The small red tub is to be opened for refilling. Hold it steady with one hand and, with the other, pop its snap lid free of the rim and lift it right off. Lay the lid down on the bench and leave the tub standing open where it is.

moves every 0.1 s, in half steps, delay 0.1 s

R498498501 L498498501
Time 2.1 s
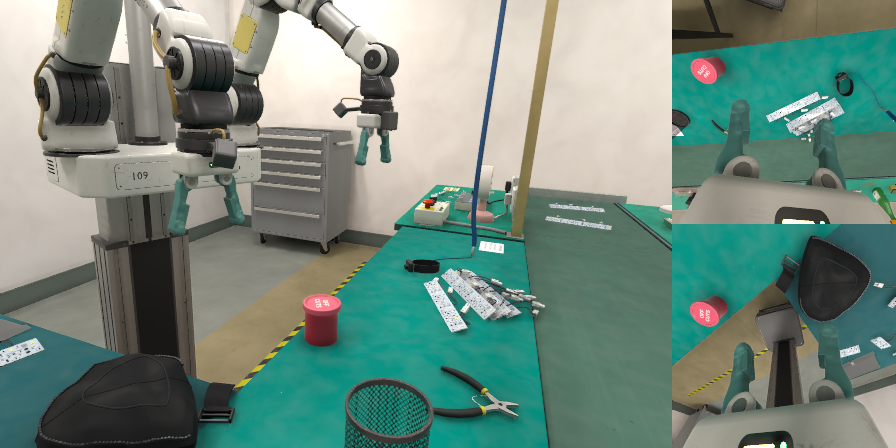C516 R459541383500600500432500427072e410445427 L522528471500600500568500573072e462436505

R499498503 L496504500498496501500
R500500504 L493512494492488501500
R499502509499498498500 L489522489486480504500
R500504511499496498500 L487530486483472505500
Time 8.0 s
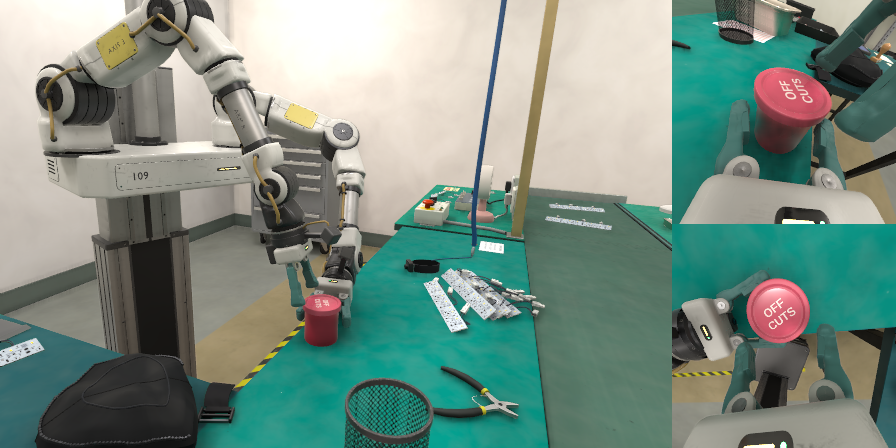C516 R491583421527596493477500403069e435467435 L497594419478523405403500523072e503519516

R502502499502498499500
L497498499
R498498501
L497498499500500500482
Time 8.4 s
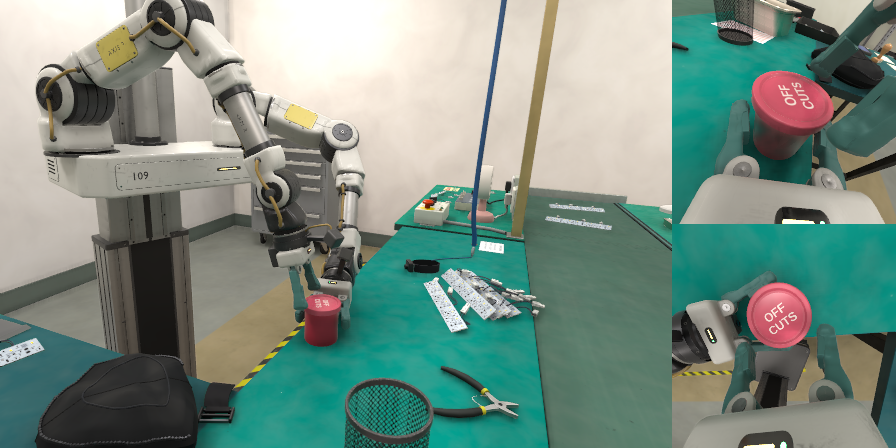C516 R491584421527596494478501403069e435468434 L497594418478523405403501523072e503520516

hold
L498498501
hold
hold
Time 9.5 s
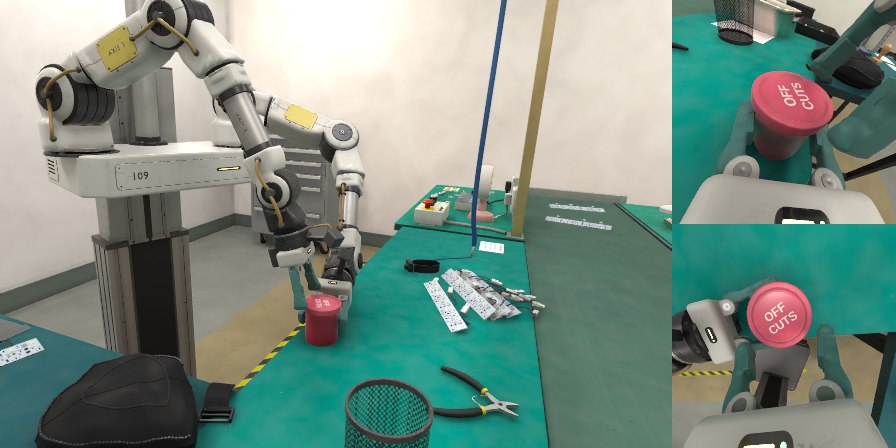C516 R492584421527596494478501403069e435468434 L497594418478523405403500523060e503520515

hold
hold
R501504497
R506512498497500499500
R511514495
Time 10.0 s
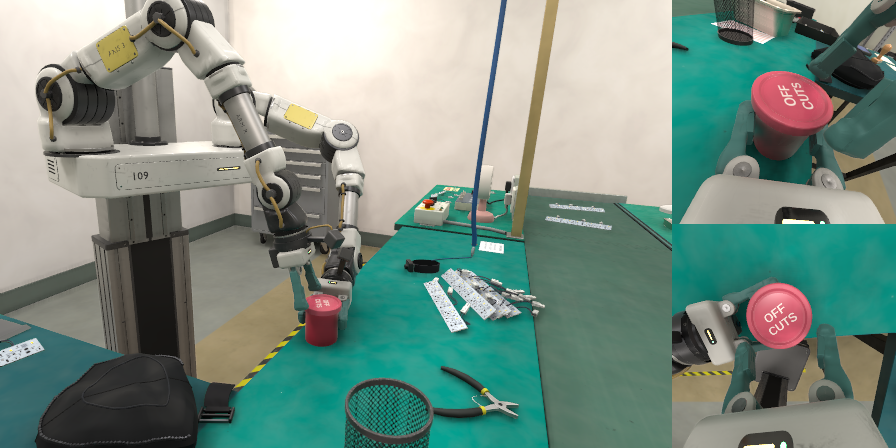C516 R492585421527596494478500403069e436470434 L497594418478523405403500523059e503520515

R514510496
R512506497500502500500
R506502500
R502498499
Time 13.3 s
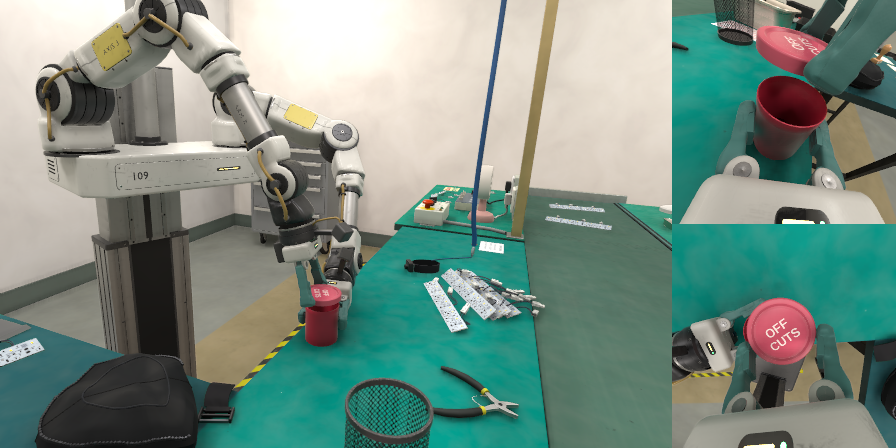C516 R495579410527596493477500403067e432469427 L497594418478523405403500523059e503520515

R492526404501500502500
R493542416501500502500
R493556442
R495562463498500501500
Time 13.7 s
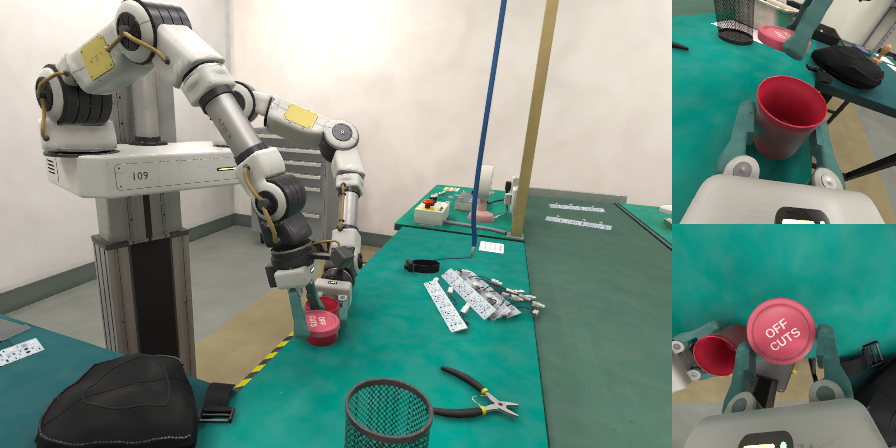C516 R494585392524597495477500403067e431480416 L497594418478523405403500523059e503520515

R497562482498500501500
R496554491
R497546497
R497534499500500500500
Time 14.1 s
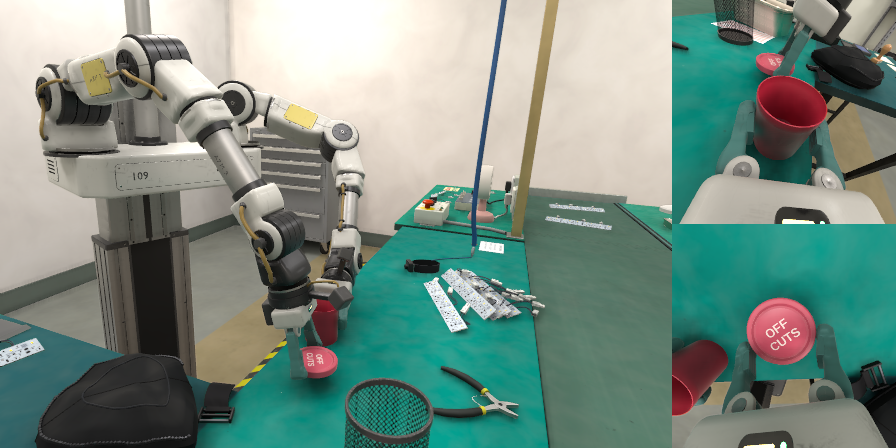C516 R493596388524597494477500403067e432489415 L497594418478523405403500523059e503520515

R498524501
R498514501
R498506501
hold
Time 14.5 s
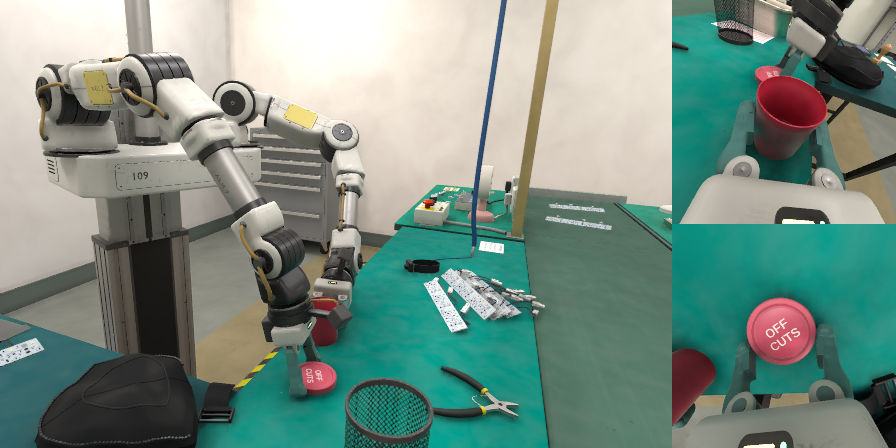C516 R493602388523597494477500403067e432494414 L497594418478523405403500523059e503520515

hold
R498500501498500501510 L497498499500500500513
hold
hold
hold
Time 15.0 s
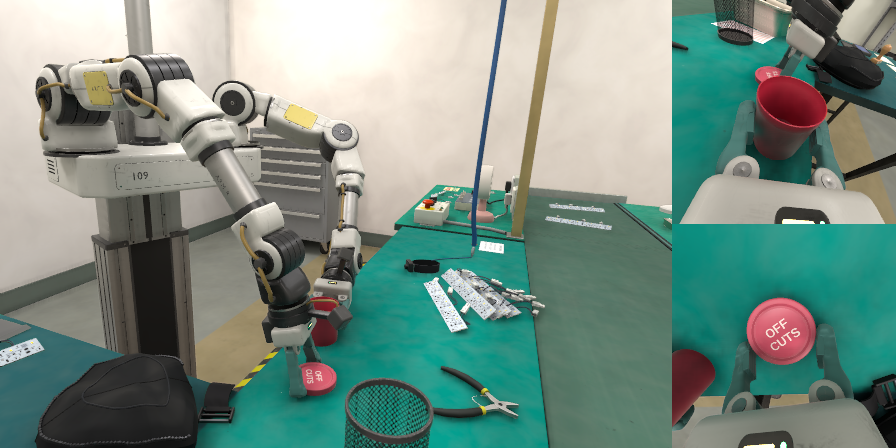C516 R493602388523597494477499403068e433494415 L497594418478523405403500523059e503520515

R498500501
hold
R494498502 L498498505
R488496503 L501498513
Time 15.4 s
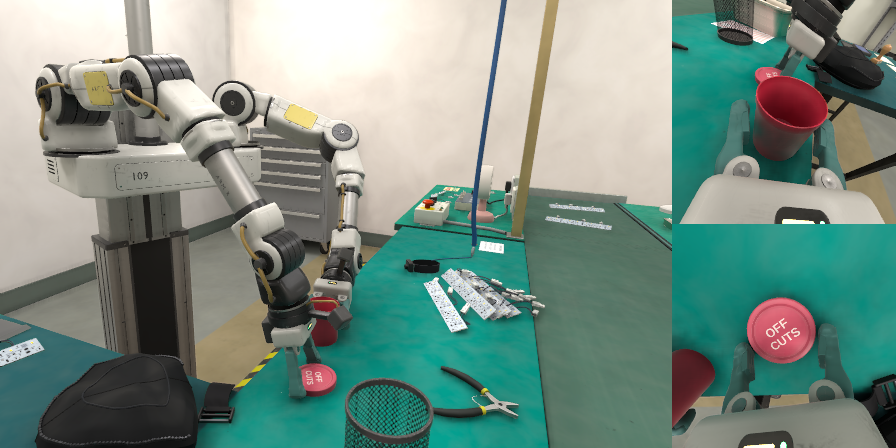C516 R493602388523597494477499403072e432494415 L497594418478523405403500523072e503520515

R478484505 L504498524
R472470505 L506496539
R468450507 L509488553
R471430508 L512476564
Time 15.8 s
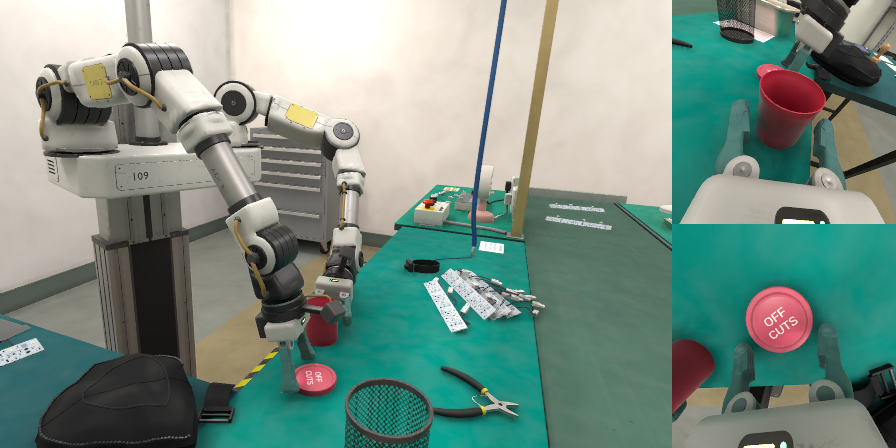C516 R489598389523597494477499403072e431486414 L499593424478523405403500523072e504517520

R476416506 L515458565
R484414504 L511442556
R488426503 L507440538
R492446501 L502454521
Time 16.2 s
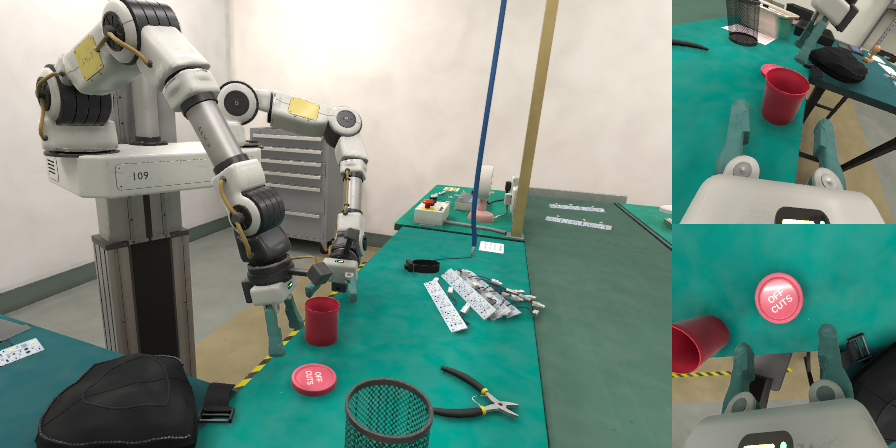C516 R486585390524597493477499403072e427474415 L501586435478523405403500523072e505510528

R496468500 L499472509
L499486503
hold
hold
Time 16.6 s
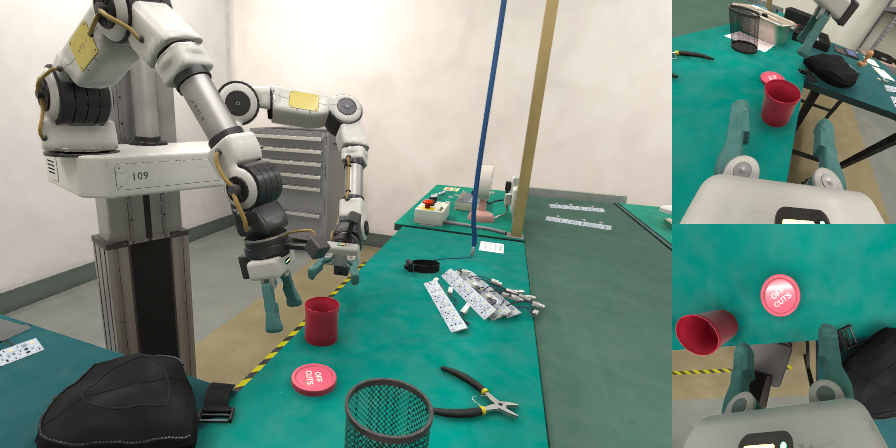C516 R485577390523597494477499403072e425468416 L502580438478523405403500523072e505504531

hold
hold
hold
hold
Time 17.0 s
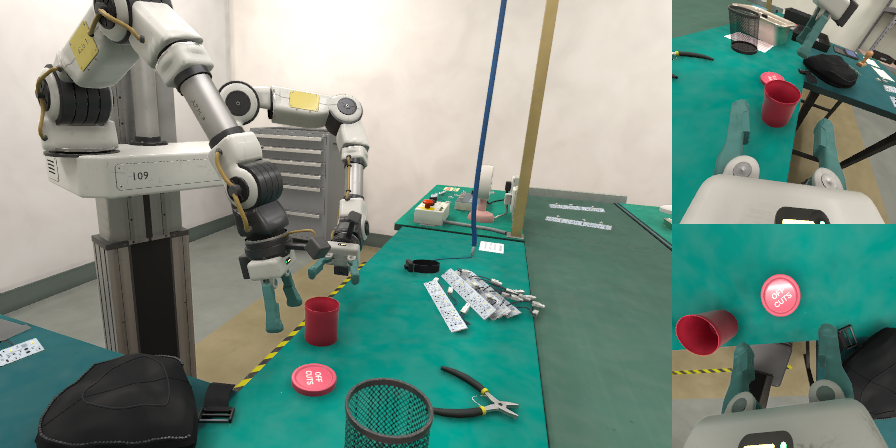C516 R485577390523597494477499403072e425468416 L502580438478523405403500523072e505504531

hold
hold
hold
hold
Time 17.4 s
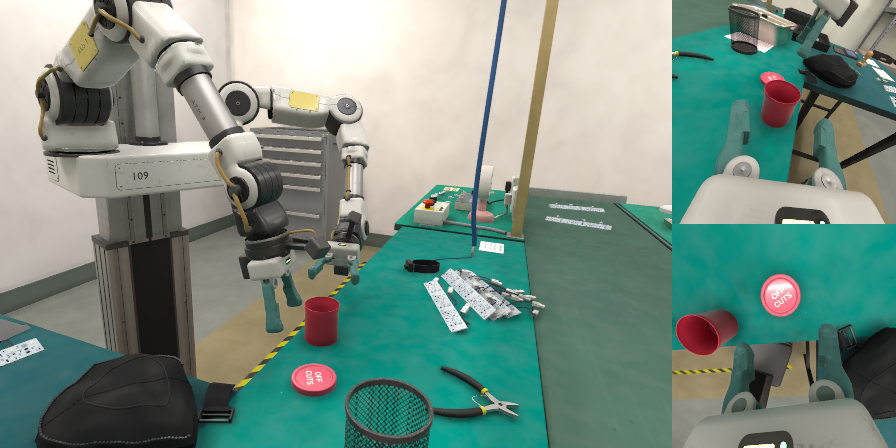C516 R485577390523597494477499403072e425468416 L502580438478523405403500523072e505504531

done
